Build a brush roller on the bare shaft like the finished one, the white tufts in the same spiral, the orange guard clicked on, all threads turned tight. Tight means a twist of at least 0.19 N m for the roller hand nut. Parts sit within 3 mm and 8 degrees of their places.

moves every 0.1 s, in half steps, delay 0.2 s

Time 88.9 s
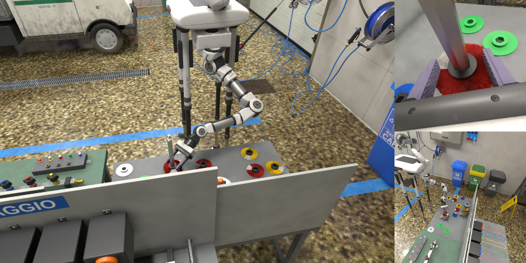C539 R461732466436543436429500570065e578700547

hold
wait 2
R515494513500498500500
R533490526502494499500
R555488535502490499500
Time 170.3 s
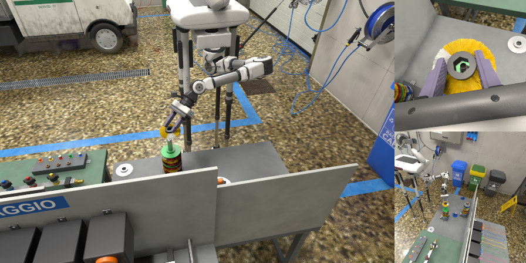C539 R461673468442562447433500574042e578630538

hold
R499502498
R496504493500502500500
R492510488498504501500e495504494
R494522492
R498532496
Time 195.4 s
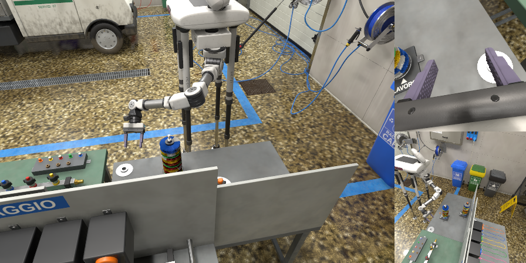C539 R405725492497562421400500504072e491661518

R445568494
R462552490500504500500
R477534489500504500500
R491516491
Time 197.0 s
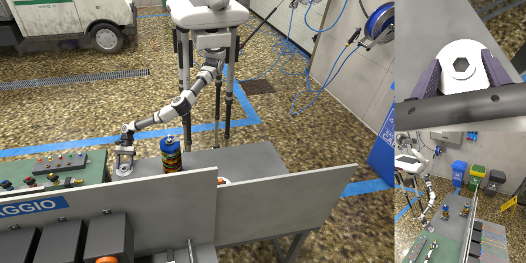C539 R388759485493561421400500509060e473682531

R500500500500500500460
R500500500500500500460
R500500500500500500460
hold
R500500500500500500460
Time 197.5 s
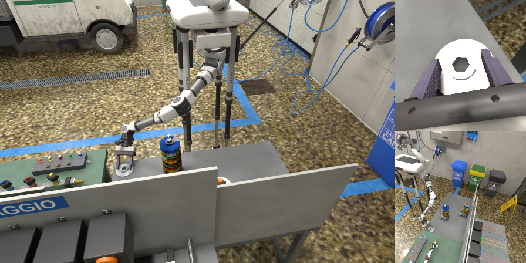C539 R387759485493561421400500509056e473683531

R500500500500500500490
R500500500500500500490
R500500500500500500490
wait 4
R502480499
R506456499
R514432497e526456471
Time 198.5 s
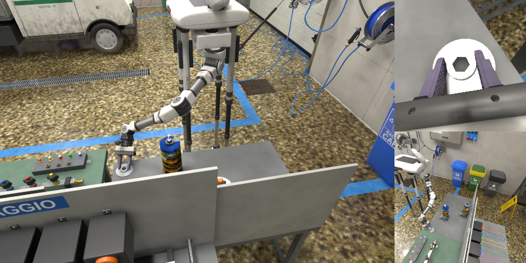C539 R387759485493561421400500509043e473683531

R524416495e536444464
R534406492e546438462
R543402492e553438462
R548400489e561440465
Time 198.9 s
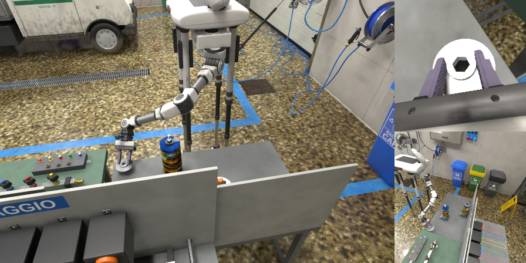C539 R390746484492561421400500510043e478674525

R554402487e561438470
R555404486500498500500e563436473
R558406487
R560406486
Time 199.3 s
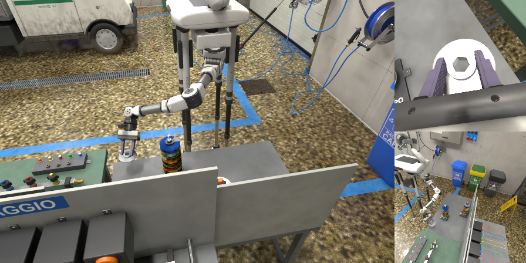C539 R400725482492561421400500510043e491661518

R561406483
R564410481
R567414482e572442497
R570416483
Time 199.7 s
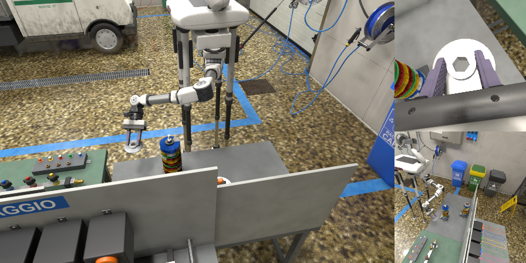C539 R412708480493561421400500509043e505649514

R570416483500498500500
R573420481
R579426478
R585436478
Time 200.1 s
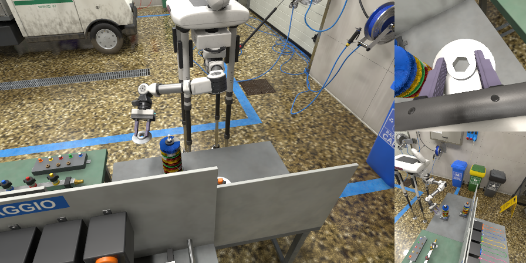C539 R428687476493562422400500509043e522637514

R590448479e591468526
R590470479e588480528
R582494481500498500500e580496525
R563510487e558506518
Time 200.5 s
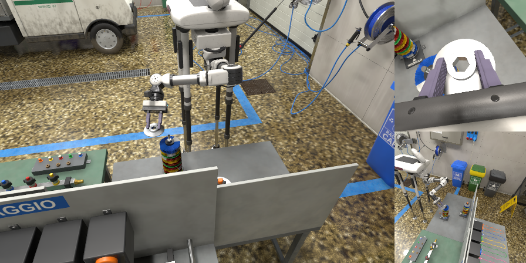C539 R446673471493562421400500508043e541630518

R540516491e537508511
R520512495
hold
hold
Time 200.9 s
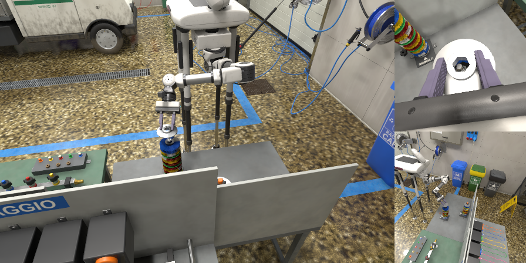C539 R460673468494562421400500507043e554630522

hold
hold
R501502493
R501508488
R503520492
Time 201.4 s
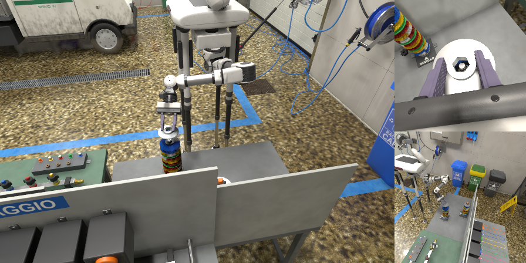C539 R461674468494562421400500507043e555630523

R501532497
R500534500
R498532501
R500530500
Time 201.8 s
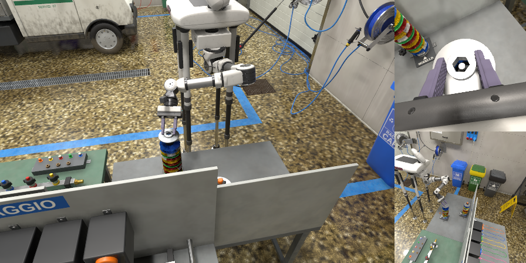C539 R461679466494562421400500507043e555633522

R500528500
R501520502
R499512503500500500529
hold
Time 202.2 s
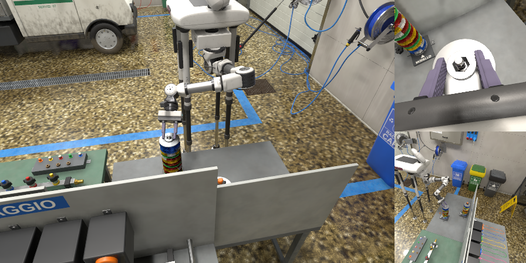C539 R461685466494562421400500507043e554636521

R498498501
R498496501
hold
hold
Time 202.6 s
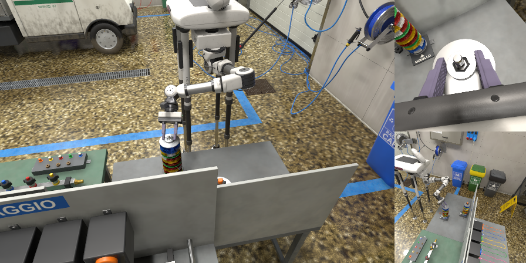C539 R461686466495561421400500507047e554637521

R502500499
hold
hold
hold
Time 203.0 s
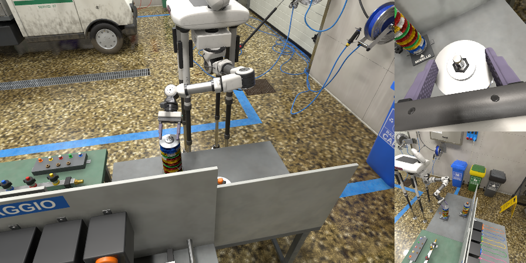C539 R461686466494561421400500507072e554637521

R500472500
R500442500
R500414500e505452515
R500402500e504446518
R500408500e502466513
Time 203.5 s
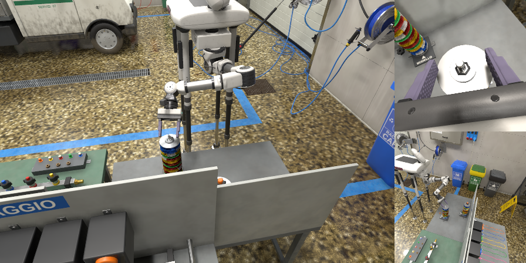C539 R461680466494561421400500507072e555634521

R500428500e500500500
R499462498e502514495
R499488498
hold
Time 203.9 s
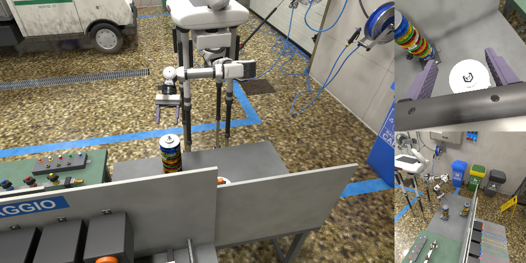C539 R461661467494562421400500507072e555628524

hold
B504502500
B514509499
B528517498
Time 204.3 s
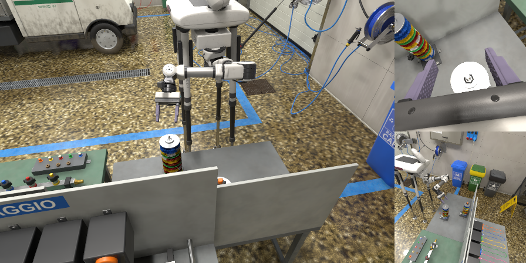C539 R461660466494562421400500507072e555629523

B538523498
B539524498
B532520498
B519512499
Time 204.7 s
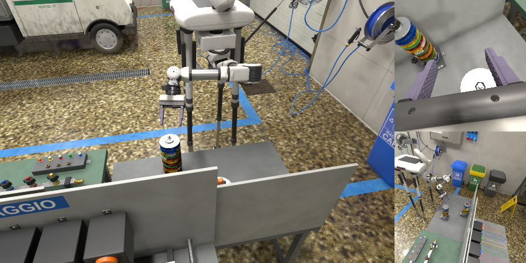C539 R466659460494561421400500507072e562629514

hold
hold
hold
hold
